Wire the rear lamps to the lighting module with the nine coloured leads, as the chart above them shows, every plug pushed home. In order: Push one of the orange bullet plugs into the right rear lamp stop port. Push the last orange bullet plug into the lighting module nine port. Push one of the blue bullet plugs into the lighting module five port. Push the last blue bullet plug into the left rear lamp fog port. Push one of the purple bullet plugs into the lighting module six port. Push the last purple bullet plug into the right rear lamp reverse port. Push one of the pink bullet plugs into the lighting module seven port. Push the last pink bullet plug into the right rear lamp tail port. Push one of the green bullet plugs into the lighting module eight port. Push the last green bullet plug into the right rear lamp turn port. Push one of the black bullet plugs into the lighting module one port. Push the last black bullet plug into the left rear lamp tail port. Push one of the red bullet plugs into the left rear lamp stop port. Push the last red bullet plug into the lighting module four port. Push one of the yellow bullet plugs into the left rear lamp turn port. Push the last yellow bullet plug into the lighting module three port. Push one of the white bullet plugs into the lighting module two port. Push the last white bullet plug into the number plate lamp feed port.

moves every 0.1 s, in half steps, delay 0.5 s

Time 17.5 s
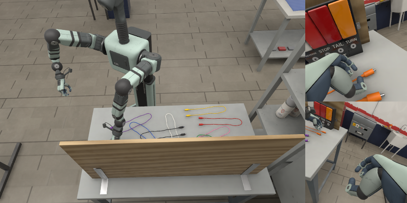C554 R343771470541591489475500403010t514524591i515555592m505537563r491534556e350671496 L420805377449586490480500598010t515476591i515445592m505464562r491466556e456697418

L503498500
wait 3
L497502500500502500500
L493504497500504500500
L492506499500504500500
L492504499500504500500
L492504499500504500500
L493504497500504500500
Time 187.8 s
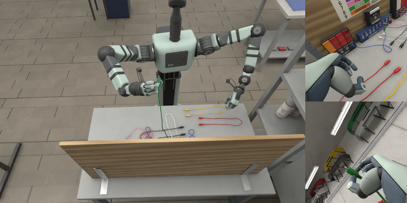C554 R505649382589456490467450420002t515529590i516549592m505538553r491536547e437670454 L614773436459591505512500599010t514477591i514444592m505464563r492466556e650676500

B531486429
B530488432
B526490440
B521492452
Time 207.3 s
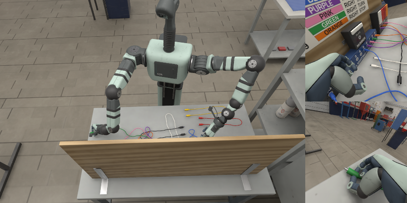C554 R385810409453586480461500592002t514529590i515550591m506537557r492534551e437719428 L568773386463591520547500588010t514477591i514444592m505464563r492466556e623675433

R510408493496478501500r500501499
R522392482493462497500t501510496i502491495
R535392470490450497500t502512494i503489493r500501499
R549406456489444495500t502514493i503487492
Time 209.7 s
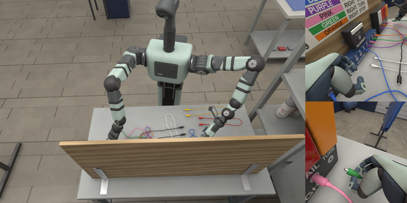C554 R420803368515581443402521504002t513529590i516550592m506538552r492537546e439699427 L568773386463591520547500588010t514477591i514444592m505464563r492466556e623675433

R498498480498506501500
R498498487
R499498491
R499498496
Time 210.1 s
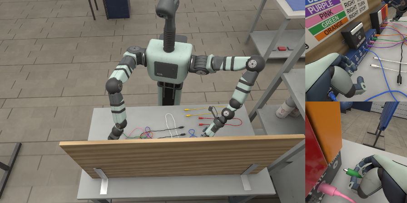C554 R418803361509579440403521513002t513530590i517550592m506538552r492536546e442704425 L568773386463591520547500588010t514477591i514444592m505464563r492466556e623675433

R499498498i500490494
Rt503512494i501488493m500500501r500500501
Rt503514493i501486492
Rt504516491i501485490
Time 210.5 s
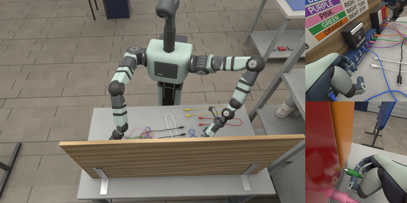C554 R418803358507579439403520515002t513530590i517550592m506538552r492536546e444707425 L568773386463591520547500588010t514477591i514444592m505464563r492466556e623675433

Rt503517490i498484489
R502494499t504518489i501481487
R500490497497500500500t504515492i503485491m500500499r500500499
R501486492496500501500t504511494i502488493
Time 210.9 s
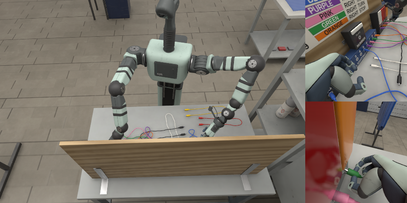C554 R418803357507579439403520515001t513530590i520550592m506538553r492536547e444707425 L568773386463591520547500588010t514477591i514444592m505464563r492466556e623675433

R500484490494500502500t504513493i503486492
R500486486493500500500t505515492i504484490
R502488482491502501500t505517490i504482488
R502490479491502501500t506518489i504481487
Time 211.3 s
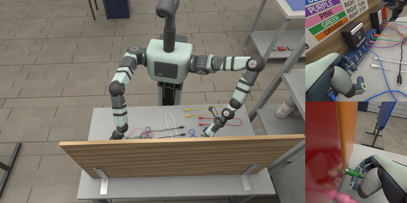C554 R418803357507579439403520515001t512531590i516550592m506538553r492536547e444707425 L568773386463591520547500588010t514477591i514444592m505464563r492466556e623675433

R504490478
R504490478
Rr500500501
hold
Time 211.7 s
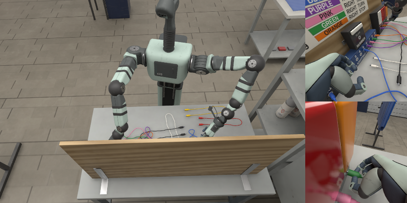C554 R418801356507577437403520515001t511531590i515550592m506538552r492536546e444707425 L567773386463591520547500588010t514477591i514444592m505464563r492466556e623675433

hold
hold
R504488485
R505488489
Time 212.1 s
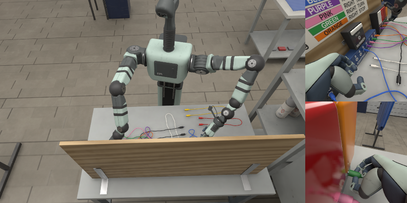C554 R418801355505576435403520516000t510531589i515550591m506538552r492536546e445708424 L567773386463591520548500588010t514477591i514444592m505464563r492466556e623675433

R505486489
R506486488
R507486485
R506488481
R506488481
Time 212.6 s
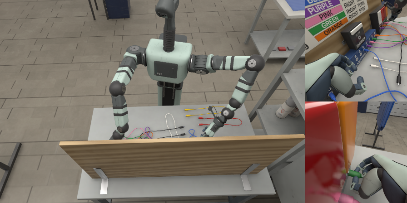C554 R418801355505576435403520516000t509531589i515550591m506538552r492536547e445708424 L567773386463591520547500588010t514477591i514444592m505464563r492466556e623675433

R506488481
hold
R507490485
hold
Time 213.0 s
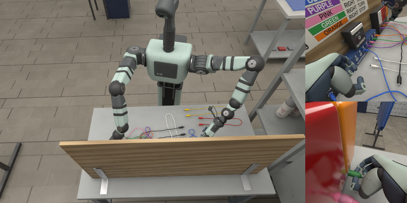C554 R418801356505576435403520516000t509531589i515550591m506538552r492536547e445707424 L567773386463591520547500588010t514477591i514444592m505464563r492466556e623675433

hold
hold
R504494492t507515491i503483490m500500501
R502496499t506507496i501491495m500499505r500499504
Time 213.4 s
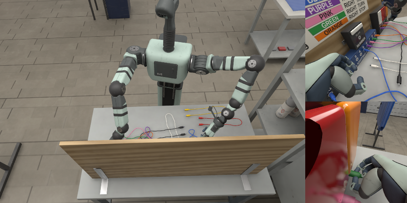C554 R418801355505576435403520516000t509531589i515550591m506538552r492536547e445708424 L567773386463591520547500588010t514477591i514444592m505464563r492466556e623675433

R500498503t504497500i499501499r500498507
R500496507t504493501i500505500m500499508r500500506
R501480519t504493501i500505500m499500507r500499506
R504462537499498498500i500503500m499500506r500499505
R523446557500490500500t501498500m500501502r500499504
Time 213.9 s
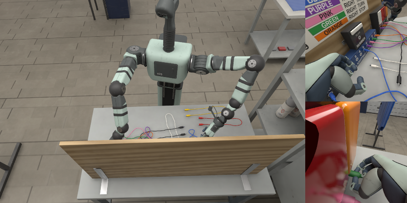C554 R418801355505576435403520515001t510531590i515550592m506537554r492536548e445708424 L567773386463591520547500588010t514477591i514444592m505464563r492466556e623675433

R550442572501480502500r500500501
R583460574503466505500i500499500r500500499
R606482567503454505500
R620500560505446507500r500500499
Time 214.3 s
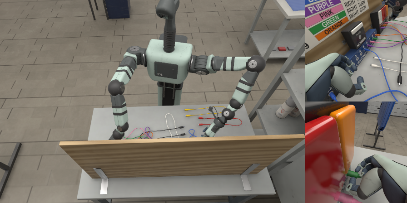C554 R419797358506575434403520514010t515524590i515556592m505536562r492534556e442702425 L568773386463591520547500588010t514477591i514444592m505464563r492466556e623675433

R621504554503442508500e543480495
R621508554503438508500e549486493
R619506556503438508500
R621506557501436509500
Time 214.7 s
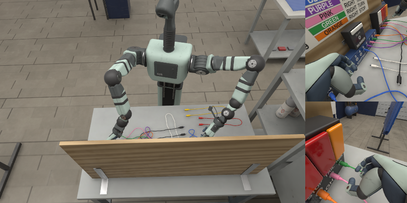C554 R435789372518576438402518493011t515523590i515556592m505537563r492533556e443687429 L568773386463591520547500588010t514477591i514444592m505464563r492466556e623675433

R621506554500434507500
R623506553499434508500
R623506553499434508500
R624506555497434507500e523512494
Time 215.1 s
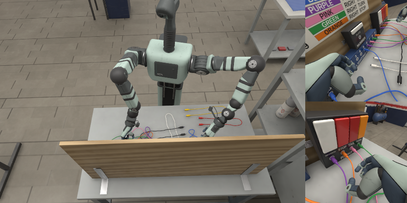C554 R460790384537580452413513453010t515523590i515555592m505537563r492534556e453684427 L568773386463591520547500588010t514477591i514444592m505464563r492466556e623675433

R623506553496436505500e499522491
R621506554495440506500e492532489
R623506553495442506500e499538488
R624508552495446503500e508546487
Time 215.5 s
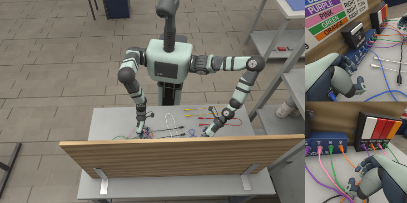C554 R486792395550583473443508418010t515523590i515555592m505537563r492534556e463684426 L568773386463591520547500588010t514477591i514444592m505464563r492466556e623675433

R622512552495452503500e515554487
R605526546495466503500e512574486
R584540536497480502500e505590489
R552548522499490498500e507582493
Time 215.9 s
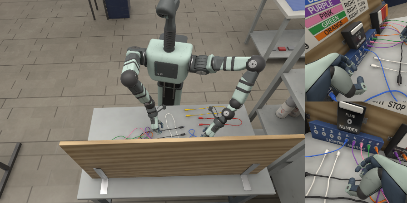C554 R509794405553585491478503403010t515523590i515555592m505537563r492534556e463688425 L568773386463591520547500588010t514477591i514444592m505464563r492466556e623675433

R522548511e503566500
R506532505500500500500
hold
hold
